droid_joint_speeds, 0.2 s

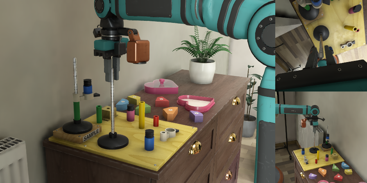R joints -1 -2 93 0 88 170, 643 14 229, 0 0 -100, 20 -98 0, 22. Camera -212 608 493, 74 -61 -29, -63 -78 1

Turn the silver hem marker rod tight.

[0.00, 0.00, -0.01, 0.00, 0.01, -0.92, 0.80]
